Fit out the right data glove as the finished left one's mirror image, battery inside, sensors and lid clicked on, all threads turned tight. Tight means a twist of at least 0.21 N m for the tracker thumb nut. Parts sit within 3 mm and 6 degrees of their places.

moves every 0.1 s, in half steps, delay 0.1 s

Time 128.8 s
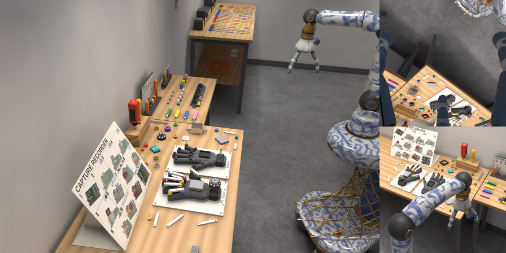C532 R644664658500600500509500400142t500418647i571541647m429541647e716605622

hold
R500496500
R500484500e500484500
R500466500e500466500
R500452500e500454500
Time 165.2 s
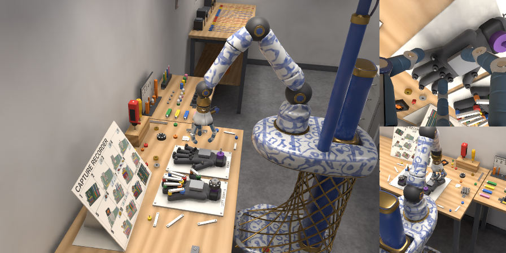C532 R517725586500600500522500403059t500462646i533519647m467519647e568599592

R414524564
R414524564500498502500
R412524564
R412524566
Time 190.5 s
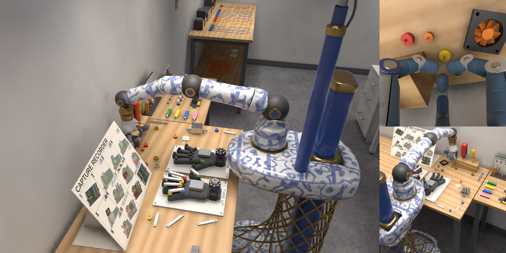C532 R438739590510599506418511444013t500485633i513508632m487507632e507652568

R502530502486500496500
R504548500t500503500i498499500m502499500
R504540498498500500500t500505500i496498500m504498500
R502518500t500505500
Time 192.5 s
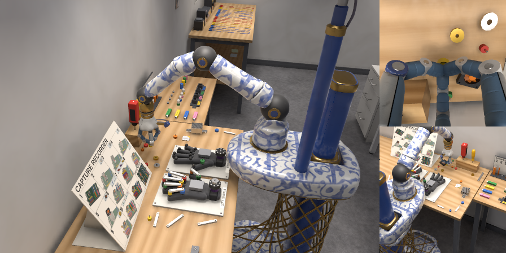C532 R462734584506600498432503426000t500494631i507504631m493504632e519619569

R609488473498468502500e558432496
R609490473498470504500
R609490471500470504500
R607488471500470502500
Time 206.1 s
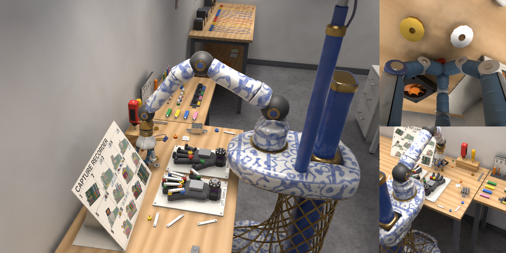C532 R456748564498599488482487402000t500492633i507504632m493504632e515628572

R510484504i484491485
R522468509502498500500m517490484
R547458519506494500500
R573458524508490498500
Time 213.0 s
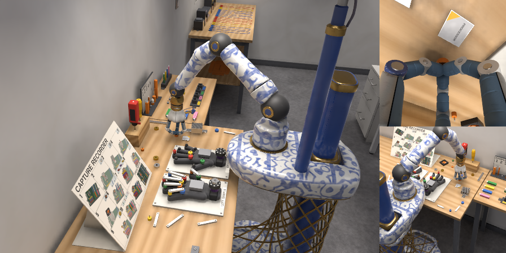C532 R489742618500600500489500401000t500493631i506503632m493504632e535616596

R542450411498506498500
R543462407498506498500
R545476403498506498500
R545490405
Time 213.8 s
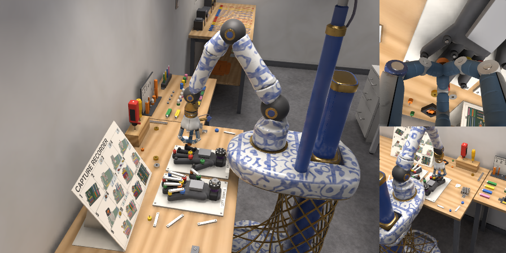C532 R506731582500600501483501401000t500493631i506503632m493504632e543596573

hold
hold
hold
R498510500
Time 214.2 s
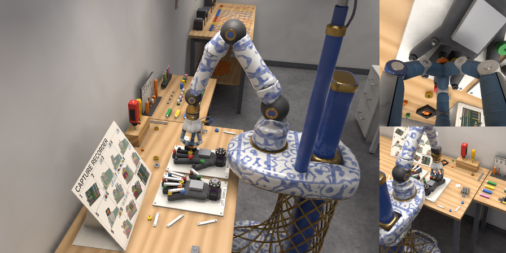C532 R508731579500600500482500402000t500493631i506503632m493504632e543596572

R498518500
R500520500
R500518500
R500516500
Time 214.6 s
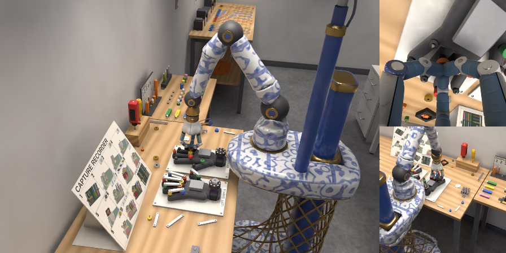C532 R508735579501600500482500402000t500493631i506503632m493504632e541598573

R500516500
R500520500
R500524500
hold
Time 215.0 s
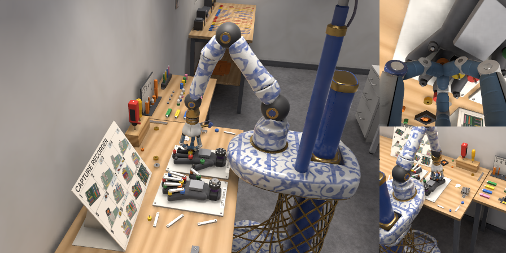C532 R508737579500600500482500402000t500493631i507504631m493504632e539600573

R500520500
hold
hold
R500508500t500506496i490495493m510494493
R500500500t500500501i499500500m501500500
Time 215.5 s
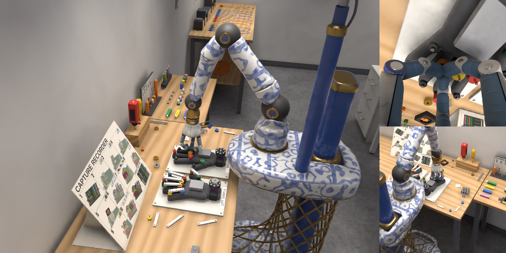C532 R508738579500600500482500402000t500493630i507504631m493504631e538600573

R500496500t500499500i501500500m499500500
R500494500t500498500i501501500m499501500
R500490500t500498499i502501499m498501499
R498486500t500497499i502501499m498501499
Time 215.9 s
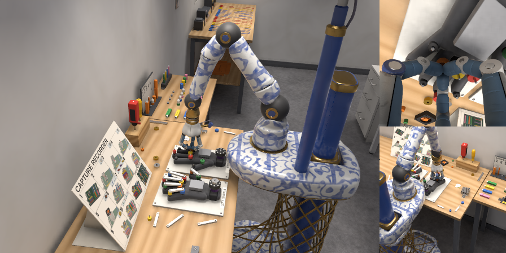C532 R508737579500600500482500402002t500491631i508504631m492505632e539600573

R488476500500506500500t500497500i503502500m497502500
R474466503502512502500t500496501i503502501m497502501
R452464505502522502500t500497502i503502502
R432468506502530502500m498501501
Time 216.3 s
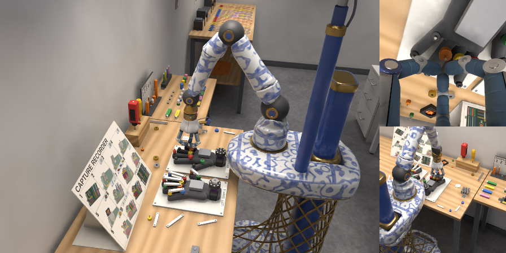C532 R504731580500600501476501403010t500487631i511506631m489507631e542597572

R416474508502534502500t500498501
R412480510502536502500t500499501
R422490510502536502500m499500501
R432500508502534504500
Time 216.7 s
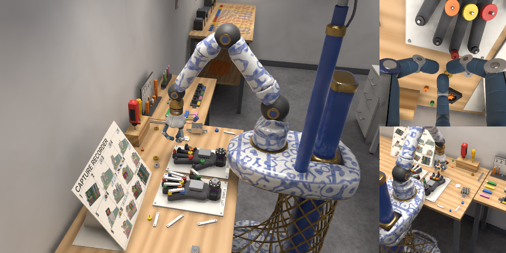C532 R487726581499600502453501412013t500485632i512507632m488507632e538599569

R434508506502534504500
R430514508502536504500
R424518508502538506500
R422520508502538506500e453548479
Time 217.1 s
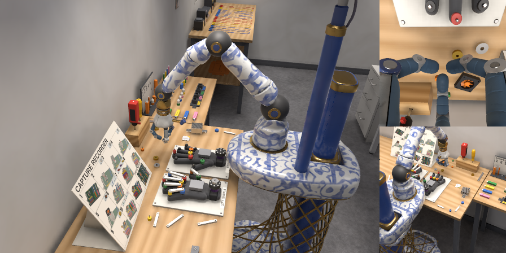C532 R473728583498600504432501427013t500485633i512507632m487507633e530606566

R422520508502536506500
R420520508502536506500
R420520510502538506500
R420520508502538506500
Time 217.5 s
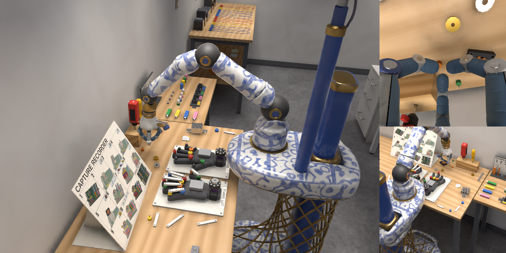C532 R456732584496600505415500448013t500485633i512507632m487507633e520617563

R420520510502536506500
R420520510502536506500
R420522510502538508500
R424520508500536508500
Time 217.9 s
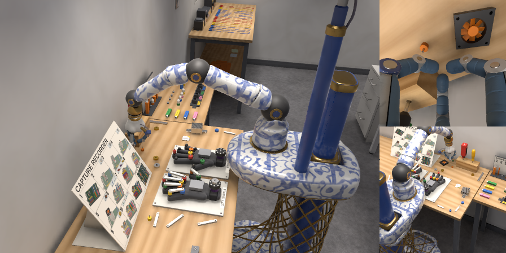C532 R440736586496600508404498472013t500485633i512507632m487507633e511632561

R436516508500530506500
R452512507500522506500
R474508505
R492502502500504502500
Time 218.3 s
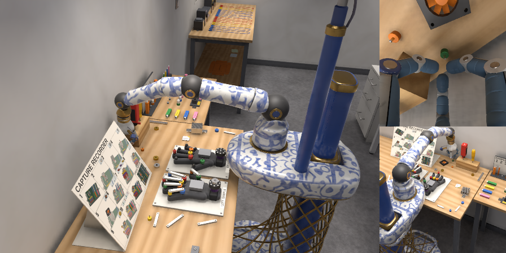C532 R428739587494599509401495492013t500485633i512507632m487507633e506649563

hold
R500500500
hold
hold
R500506500
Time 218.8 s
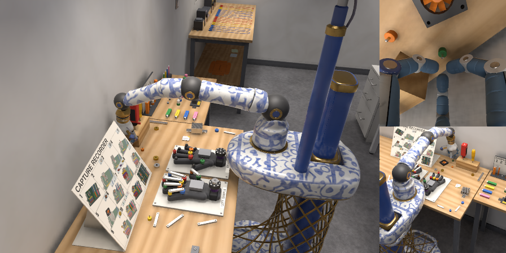C532 R427739587494599509400494492013t500485633i512507632m487507633e506651563

R500514500
R500520500
R500520500
R500524500
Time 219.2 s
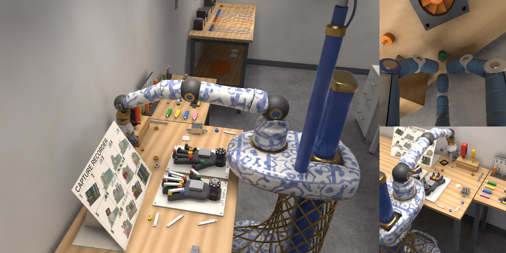C532 R427742587494599509400494492013t500485633i512507632m487507633e506653563

R500528502t500503500i498499500m503499500
R500522502t500505500i496498500m505498500
R500512500t500505500m505497500
R500504500t500505500i496498500m504497500
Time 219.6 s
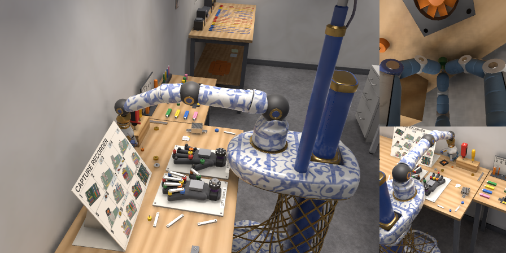C532 R427747588494599509400494492007t500489633i510506632m490506633e505657564

R500502500t500505500i496498500m505497500
Rt500505500i496497500m505497500
Rt500502498i497498497m504498497
Rt500507494i490494491m510494490
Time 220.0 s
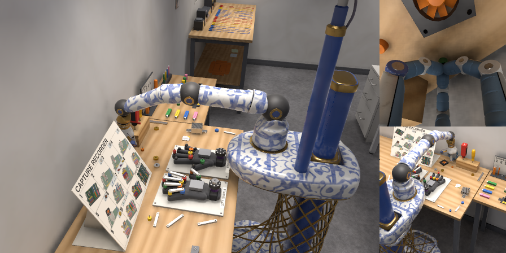C532 R427748588493599509400494492000t500493634i508504634m493504634e505657564

Rt500512489i484491484m517490483
R500498500t500513489i483490483m518490482
R504478498i483490484m517490483
R510458498500498500500
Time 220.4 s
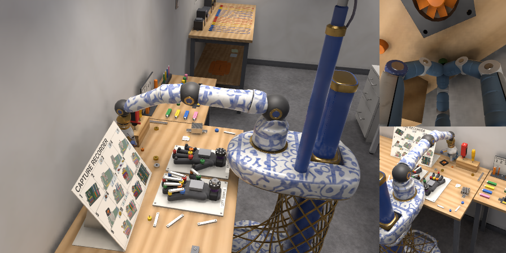C532 R427747587494599509400494492000t500493632i507504632m494504632e505657564

R528450497500492498500t500512490
R550458497500486498500
R576468496498478496500
R594478493498472494500
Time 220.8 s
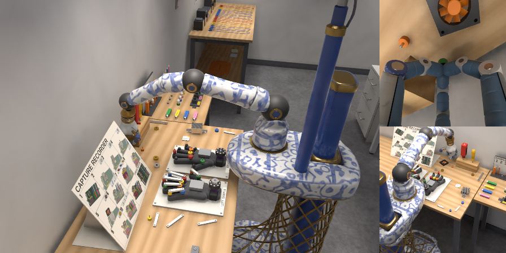C532 R434739587493599509401494485000t500493632i507504632m494504632e508642562

R606482493498470492500
R612482495496468492500
R616482495496468492500
R616482495496468492500
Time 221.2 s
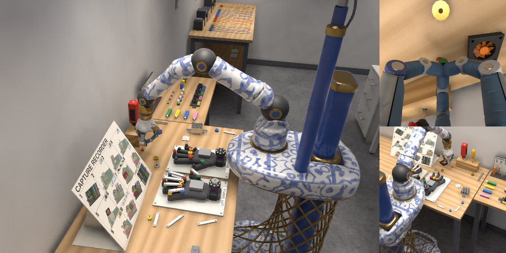C532 R456735585495600505407497464000t500493632i507504632m494504632e517622563

R614484495496468492500
R614484495496468492500
R610484495496468494500
R600486495496472494500e548454513
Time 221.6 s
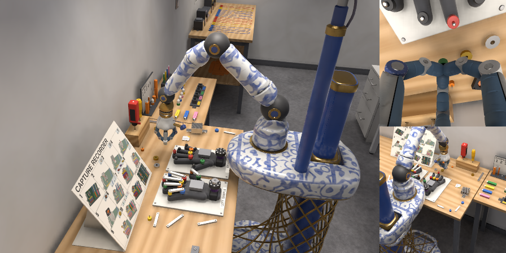C532 R480731584498600502418499443000t500493632i507504632m494504632e528607566

R574496498496480494500e530474509
R544508499496488496500
R518510500498494498500
R506504502500498498500
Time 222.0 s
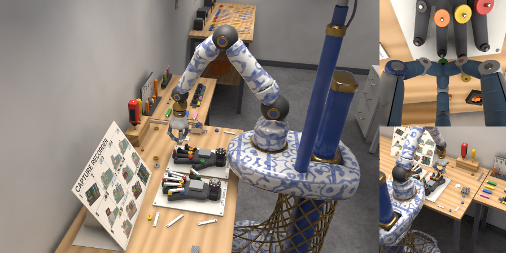C532 R493731584499600500426499433000t500493632i507504632m494504632e536601569

hold
hold
R498510502
R498518502
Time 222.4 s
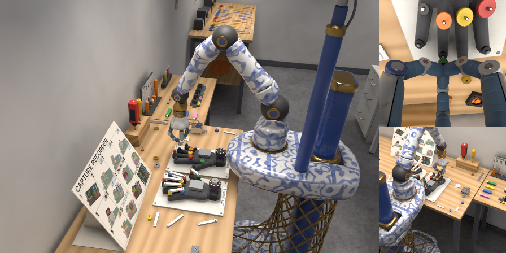C532 R494732584500600500426500433000t500493632i507504632m494504632e536601569

R498520502
R498516500
R500514500
R500516500
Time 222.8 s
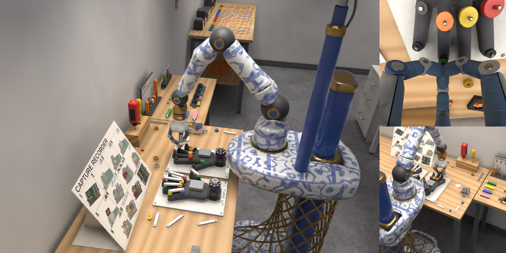C532 R493736584500600500426500433000t500493632i507504632m494504632e533603570

R500520500
R500524500
R500524500
hold
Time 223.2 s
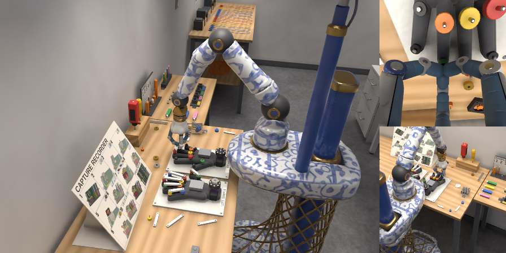C532 R493737584500600500426500433000t500493630i507504630m494504631e532605570

hold
R500508500t500510494i487492490m513492489
R500500500t500503498i495497497m505497497
R500498500t500499500i499500500m500500499
R500494500t500498500i501501500m499501500
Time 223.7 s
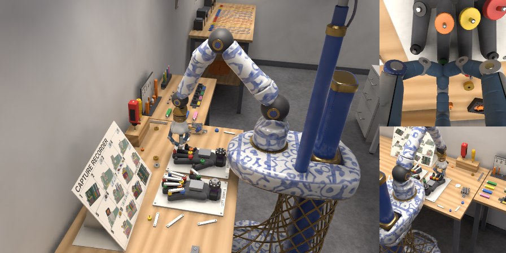C532 R493737584500600500426500433000t500493631i507504631m494503631e532605570

R500490500t500498500i502501500m498501500
R498486500t500498500i502501500m498501500
R492472502t500497500i503502500m497502500
R480462505500498500500t500496501m496502501
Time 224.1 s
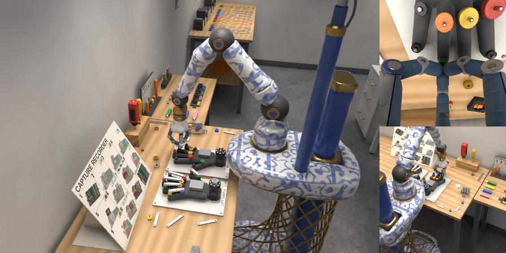C532 R493736584500600500426500433003t500490631i509505631m492505631e533604570

R458476509500490502500i502501501m496502501
R434500512502482506500t500497501i502501501
R414518516502476508500
R402522519502474508500i501501501
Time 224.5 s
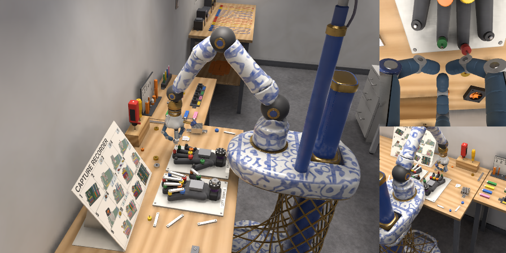C532 R485731586499600500431499428011t500486632i512507632m488507632e533604570

R399522521502474508500
R399524521502474510500
R403522521504476510500
R410520518504478508500
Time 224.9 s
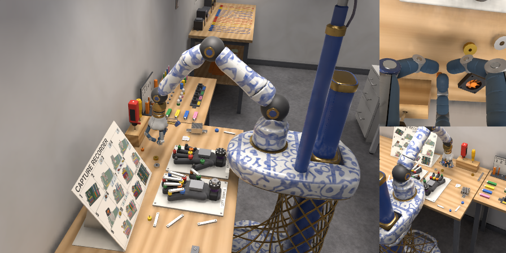C532 R464736589493600501445497416013t500485632i513508632m487507632e524615575

R428516514504484508500
R452512509502488506500
R476506505
hold
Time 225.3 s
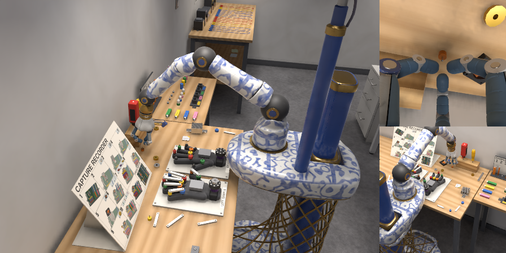C532 R449739592489599502456497410013t500485632i513508632m487507632e518626577

R498500500
hold
R500502500
R502514500
R502528500
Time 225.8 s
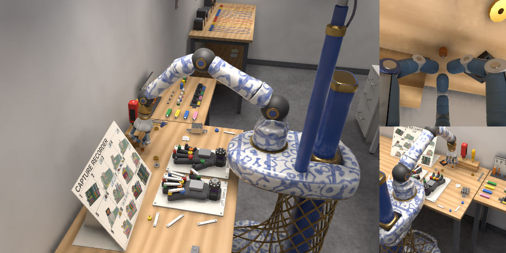C532 R448740593489599502457497410013t500485632i513508632m487507632e517627577

R500536500
R498534500t500502500i498498500m502499500
R500522500t500505500i496497500m504498500
R500512500m504498500
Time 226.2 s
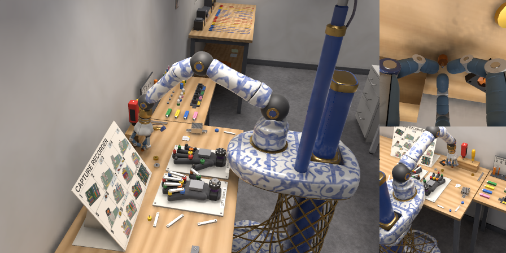C532 R448746593489599502457497410013t500486632i512507632m488507632e516631578

R500504500t500504500i496498500m504498500
R500502500t500504500i496498500m504498500
Rt500504500i496498500m504498500
Rt500499500i498499500m500499500
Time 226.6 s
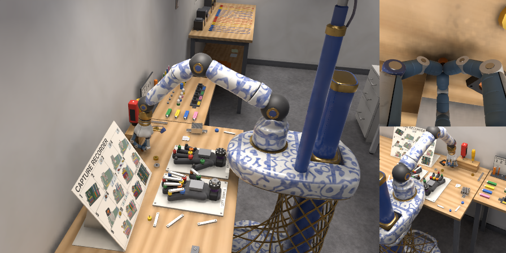C532 R448748593489599502457497410002t500491632i508505633m492505633e515632578

Rt500504497i493496494m507496494
Rt500509492i487492487m514492487
Rt500512491i485491485m516491485
R500488500t500508494i488494489m513493489
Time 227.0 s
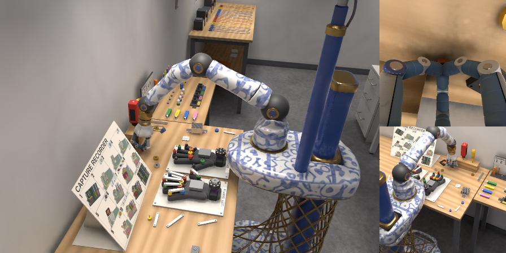C532 R448748593489599502457497410000t500492631i507503632m493504632e515632578

R502474500m512493490
R510458498e514464490
R520450495
R526452491
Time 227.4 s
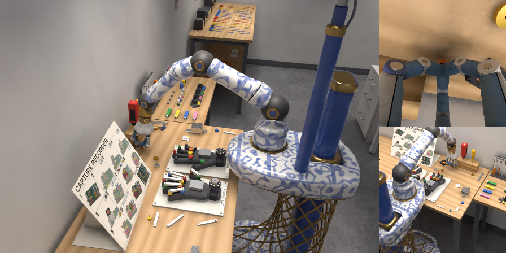C532 R449743593488599502457497410000t500493631i507503632m493504632e517628577

R530464491
R520480493
hold
hold
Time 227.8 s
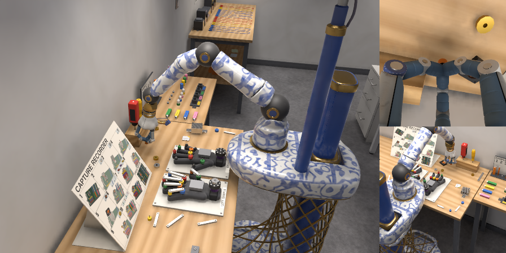C532 R454735591488599502457497410000t500493631i507503632m493504632e521620575

hold
hold
B495504500
B487510500
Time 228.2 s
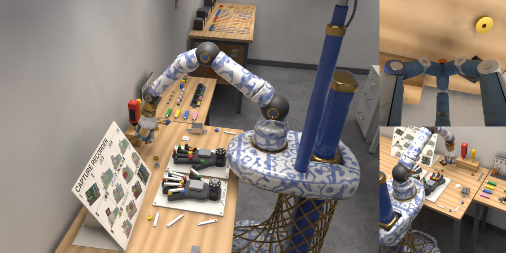C532 R454735591488599502457497410000t500493631i507503632m493504632e521620575

B478518500
B471523500
B466527499
B465528499
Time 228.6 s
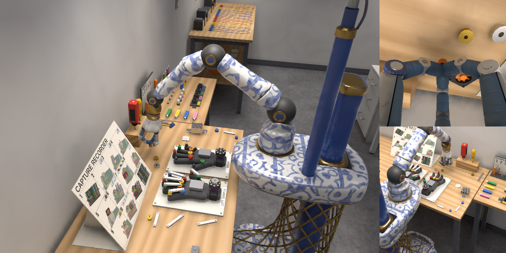C532 R461735583489599502457497410000t500493631i507503632m493504632e527620568

B466527499
R500500500 B471523500
Ri487495489 B478517500
B488510500
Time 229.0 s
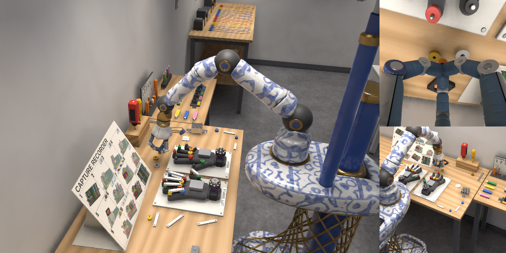C532 R473735570488599502457497410000t500493631i507503632m493504632e539620555

hold
hold
hold
hold
